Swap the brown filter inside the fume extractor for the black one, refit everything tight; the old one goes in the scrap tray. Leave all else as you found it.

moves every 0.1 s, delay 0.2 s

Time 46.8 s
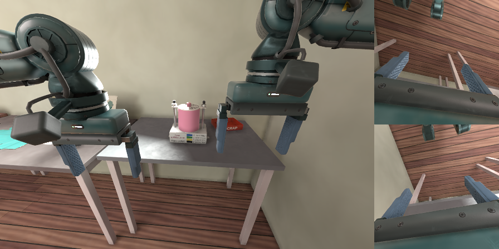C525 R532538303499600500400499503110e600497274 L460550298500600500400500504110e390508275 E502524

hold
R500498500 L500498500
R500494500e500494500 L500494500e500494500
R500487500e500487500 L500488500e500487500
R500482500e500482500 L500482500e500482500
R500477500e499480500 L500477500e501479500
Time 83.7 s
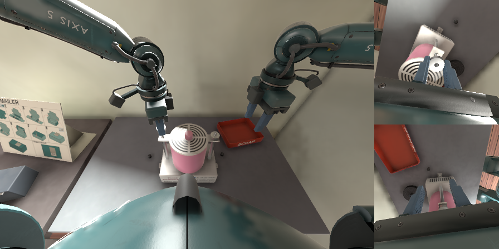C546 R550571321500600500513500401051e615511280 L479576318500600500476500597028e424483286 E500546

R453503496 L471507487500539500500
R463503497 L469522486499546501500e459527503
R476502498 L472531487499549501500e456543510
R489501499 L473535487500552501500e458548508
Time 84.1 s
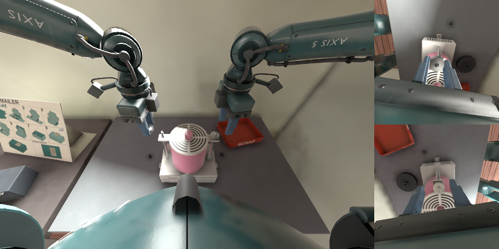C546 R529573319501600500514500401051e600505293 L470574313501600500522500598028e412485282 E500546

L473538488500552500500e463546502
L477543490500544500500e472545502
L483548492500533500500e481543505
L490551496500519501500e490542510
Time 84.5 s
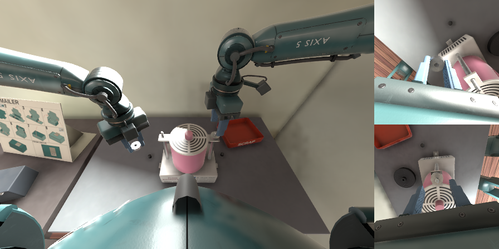C546 R524573319500600500513500401051e594504296 L458590308500600500583500555028e394505284 E500546

L497553499e498543514
L500555501e502541514
L500553501e504537511
Re500501500 L500549500e503537507
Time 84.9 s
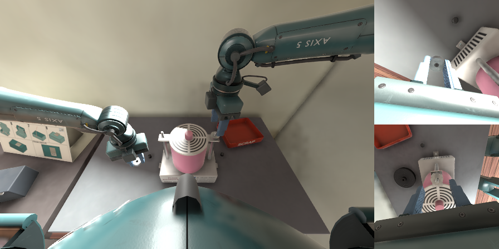C546 R524573319500600500514500401051e594505296 L454614306500600499594501534028e389524288 E500546

L500542500
L500532500
L500521500
L500514500
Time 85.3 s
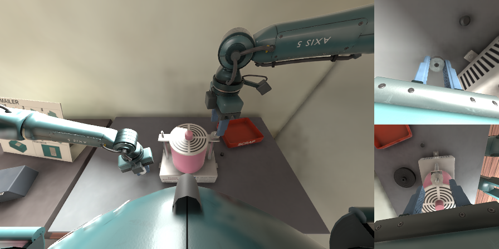C546 R524573319500600500514500401051e594505296 L454634306500600499594501534028e391540292 E500546

L500511500
L500507500
hold
hold
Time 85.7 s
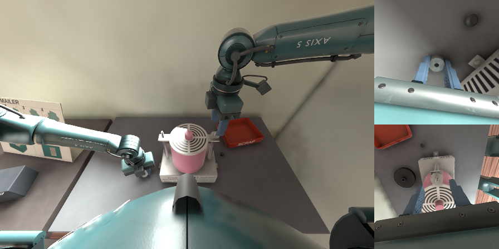C546 R524573319500600500514500401051e594505296 L454639306500600500594500534028e393544294 E500546

hold
hold
R500504501500509500500 L500502500500500500523
R500508501500516500500 L500500500
R500514500500515500500
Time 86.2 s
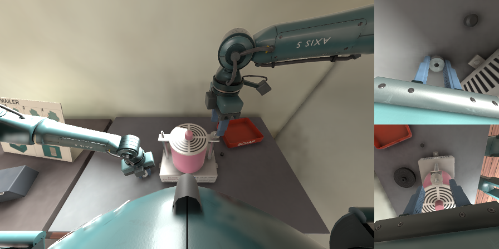C546 R524573319500600500512500401051e594505296 L454639306500600500594500534028e392544294 E500546

R500517499500510500500
R500516500500505500500
R500514500 L500499501
R500511500
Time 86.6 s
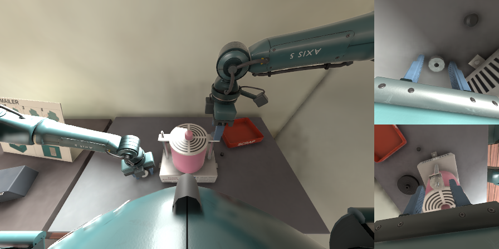C546 R524579319500600500492500400051e594506297 L454639306500600500594500534051e392544294 E500546

R500509500500500500460
R500505500500500500460
R500502500500500500460
R500500500500500500462
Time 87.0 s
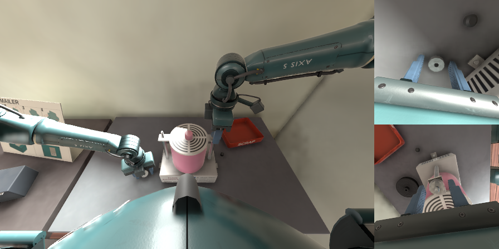C546 R524584319500600500492500400043e593508298 L454639306500600500594500534051e392544293 E500546

hold
hold
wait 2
R500500501500481500500e501500500 L500491500
R500499501500461500500 L500480500
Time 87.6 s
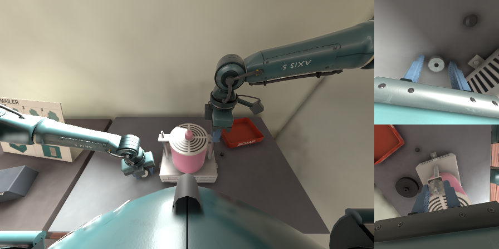C546 R524584319500600500492500400030e593508298 L454639306500600500594500534051e392544294 E500546

R500499501500449501500 L498468502500502500500
R500499501500444501500e504507501 L495459505500503500500e489475489
R500499501500443500500 L491454509500505500500e487472486
R500499501500441500500 L488453512499507500500
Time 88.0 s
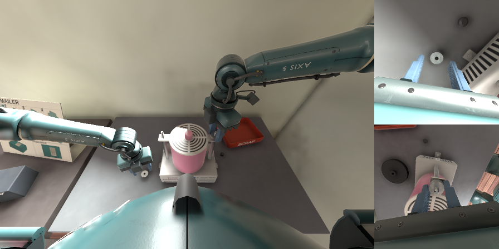C546 R524584318500600500549500413030e594510299 L454628307500600500595500532051e390540292 E500546

R500499501500441500500 L487454513499508500500
R500498501500441500500 L486454514500508500500
R500498502499441500500 L486454514500508500500
R500498502499441500500 L486454514499508500500
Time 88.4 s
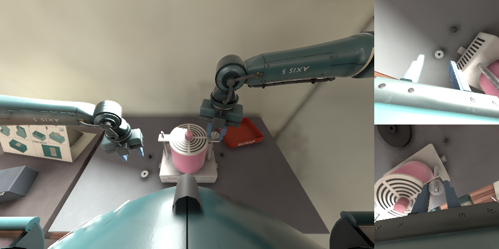C546 R524584318500600500598500482030e595514299 L448608312500600500598500522051e384529284 E500546

R500498502500440501500e502506501 L486454514499508500500e496483487
R499498502500441501500 L486454513500508500500
R499498501500441501500 L487455513500508500500
R499498501500441501500 L488460512500507500500
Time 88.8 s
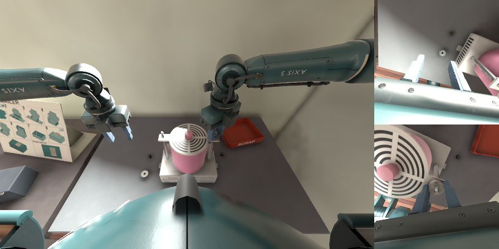C546 R525584318501600500575500566030e596518300 L442587318500600500599500510051e381522278 E500546

R499497501500440501500e502505500 L491469510500505500500
R499497501499441501500 L494480507500504500500
R499497501499441501500 L497490503
R499497501499441501500
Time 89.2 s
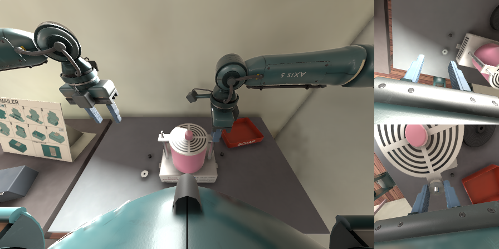C546 R525584318501600501497499600030e597520301 L438571323501600500600499501051e380518274 E500546

R499497501499441500500e500503501
R499497501500442500500
R499497501500441500500
R499496501500441500500
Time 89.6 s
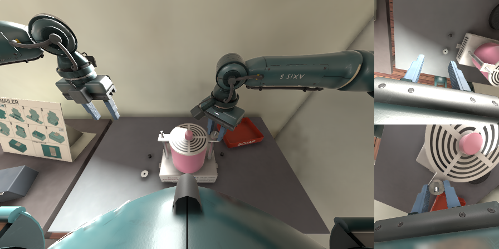C546 R524584319500600500420500560030e597524301 L437569323500600500600500499051e380517274 E500546

R499496501500441500500e499502501
R499496501499442500500
R500496501500442500500
R500496501500442500500e501502500
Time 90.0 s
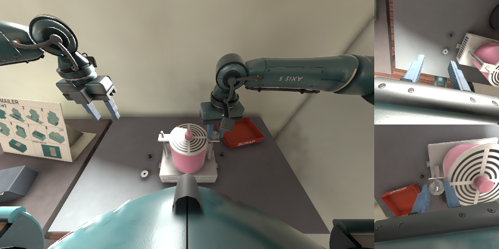C546 R524584318500600500403500476030e597526302 L437570323500600500600500499051e380517274 E500546

R500496501500447500500
R500496501500455501500
R500496501500474501500
R500496501500491500500
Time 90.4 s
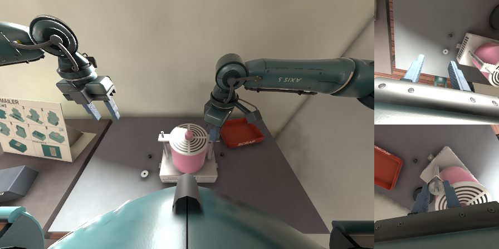C546 R524584318500600500452500412030e597528302 L437570323500600500600500499051e380517274 E500546

hold
hold
R500496501500500500511
hold
hold
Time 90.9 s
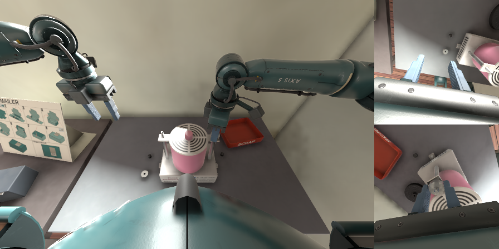C546 R524584318500600500466500406030e598529302 L437570323500600500600500499051e380517274 E500546

hold
R500500500500510500500
R500500500500528500500
R500501500500543500500e500494499
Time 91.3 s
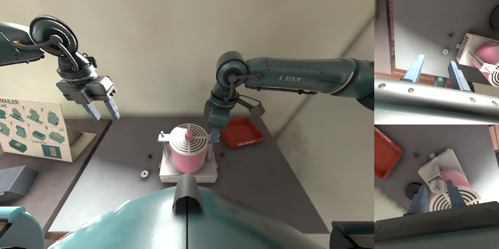C546 R524583319500600500466500406041e598529302 L437570323500600500600500499051e380517274 E500546

R500501500500552500500
R500500499500557500500
R500500499501558500500
R500500500501558499500e500492499
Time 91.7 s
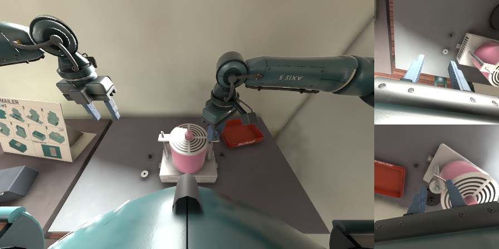C546 R524583319500600500420500440041e598527302 L437570323500600500600500499051e380517274 E500546

R500500500500559500500
R500500500500559500500
R500501500500558500500
R500500500500558500500e499493499
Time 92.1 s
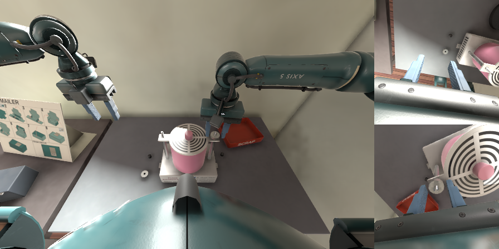C546 R524583319500600500403500525041e597524301 L437570323500600500600500499051e380517274 E500546

R500500500501558500500
R500500500501558500500
R500501500500559500500e498494499
R500500500500559500500
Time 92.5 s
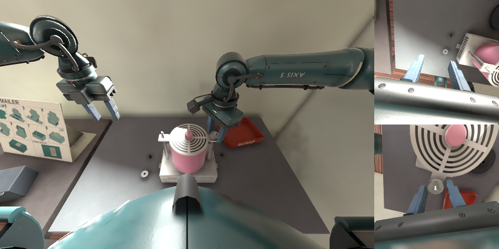C546 R524583319500600500458500591041e597522301 L437570323500600500600500499051e380517274 E500546

R500500500501558500500
R500500500501558500500e500492498
R500500500500559500500
R500500500500558500500
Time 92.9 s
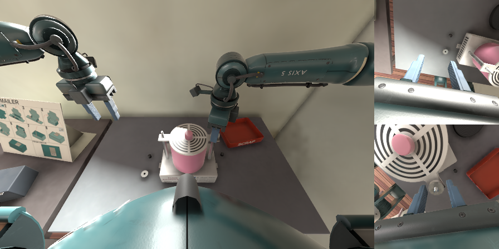C546 R524583319500600500544500590041e597520301 L437570323500600500600500499051e380517274 E500546

R500501500500558500500e498491498
R500500500500558500500
R500500500500558499500
R500500500501558499500
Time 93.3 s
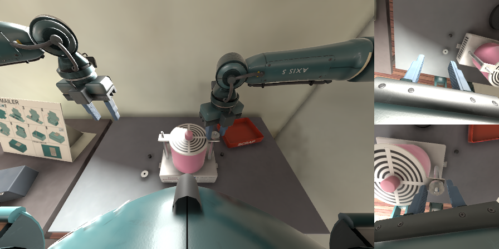C546 R524584319500600500598500522041e596516300 L437570323500600500600500499051e380517274 E500546

R500501500501558500500e498489497
R500500500500559500500
R500500500500559500500
R500500500500555500500
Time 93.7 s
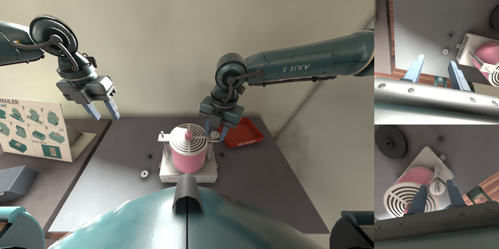C546 R524584319500600500579500438041e595512299 L437570323500600500600500499051e380517274 E500546

R500500499500549500500
R500500500500535499460
R500501500500517499500
hold
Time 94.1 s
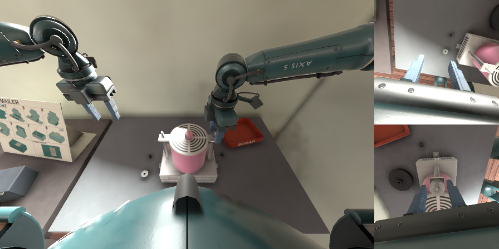C546 R524584319500600500508500400041e594509298 L437570323500600500600500499051e380517274 E500546

hold
hold
hold
R500500501500489500500
R500500501500471501500e502502500
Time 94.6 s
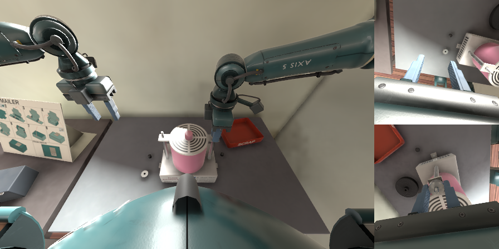C546 R524584319500600500493500400029e593508298 L437570323500600500600500499051e380517274 E500546

R500499501500456501500
R500499501500447500500 L500500501
R500499501500443500500
R500499501500442500500
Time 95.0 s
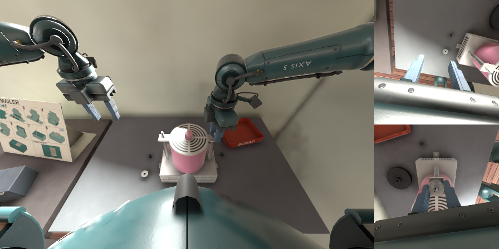C546 R524584319500600500531500405029e594509298 L437570323500600500600500499051e380517274 E500546

R500499501499441500500
R500499501499441500500e503506501
R499499501500441501500
R500498501500441501500
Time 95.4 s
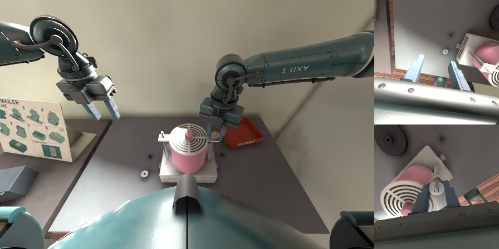C546 R524584319500600500593500463029e595514300 L437570324500600500600500499051e380517274 E500546

R500498501500441500500
R500498501500441500500
R500498501499442501500e500505501
R500498501499442500500
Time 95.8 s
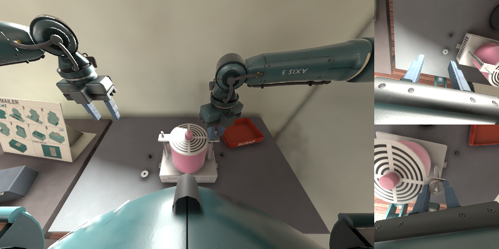C546 R524584319500600500587500549028e596518300 L437570324500600500600500499051e380517274 E500546

R500498501500442500500
R500498501500441501500
R500497501499442500500e500504501
R500497501499442500500
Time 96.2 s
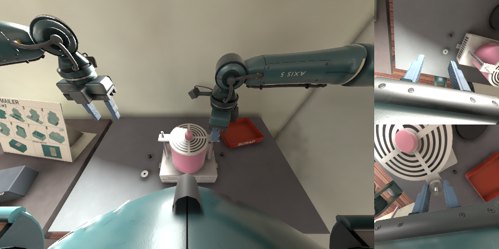C546 R524584318500600500516500599028e597521301 L437570324500600500600500499051e380517274 E500546

R500497501499442500500
R500497501500442500500e502503500
R500497502500441500500
R500497502499442500500
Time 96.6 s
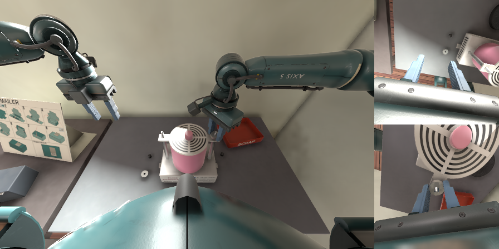C546 R524584318500600500434500575028e597524301 L437570324500600500600500499051e380517274 E500546

R500497502499442500500
R500497502500441500500e501502500
R499496502500441501500
R499496502500441501500
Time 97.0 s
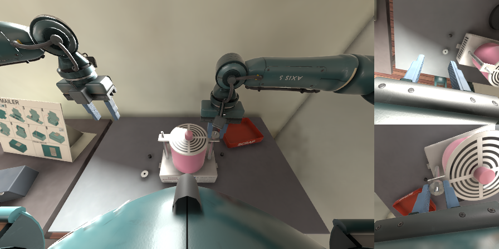C546 R524584318500600499400500496028e597526302 L437570324500600500600500499051e380517275 E500546

R499496502500445501500
R499496502500451501500e500500500
R499496502500465501500
R499496502501484500500
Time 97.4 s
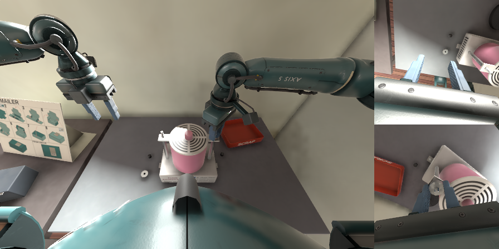C546 R524583318500600500439500420028e597529302 L437569324500600500600500499051e380517274 E500546

hold
hold
R499496501501500501513
hold
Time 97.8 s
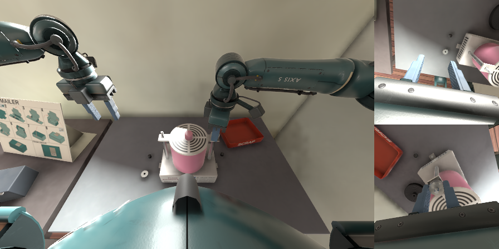C546 R525584318501600500468500405028e597529302 L437570324500600500600500499051e380517274 E500546

R500499500
hold
R500501500500503500500
R500500500500518500500
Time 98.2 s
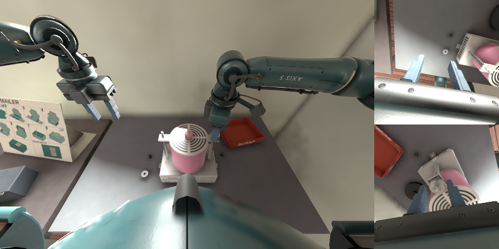C546 R524582319500600500468500405041e598528302 L437570324500600500600500499051e380517274 E500546

R500500500500535500500
R500500500500548500500
R500501500500555500500e500494499
R500501500500558500500
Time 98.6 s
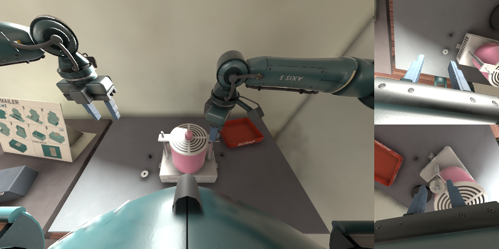C546 R524583319500600501443500418041e598528302 L437570324500600500600500499051e380517274 E500546

R500500500500559500500
R500500499500559500500
R500500499500559500500e499492499
R500500500500558500500
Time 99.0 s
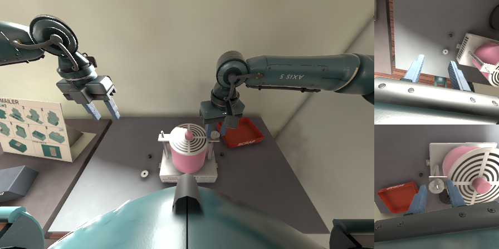C546 R524583319500600500401500489041e598526302 L437570324500600500600500499051e380517274 E500546

R500500500501559500500
R500501500500558500500
R500500500500558500500e497492499
R500500500500558500500
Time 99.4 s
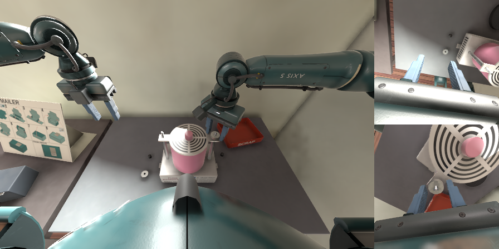C546 R524583319500600500429500571041e597524301 L437570324500600500600500499051e380517275 E500546

R499500500501559500500
R500500500501559499500
R500500500500558500500e499491498
R500500500500558500500
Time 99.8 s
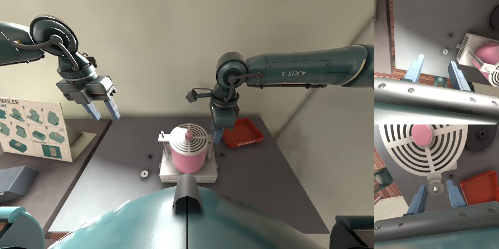C546 R524583319500600500511500599041e597521301 L437570324500600500600500499051e380517274 E500546

R501500500500558500500
R500501500501559500500
R500500500501559500500e498491498
R500500500500558500500
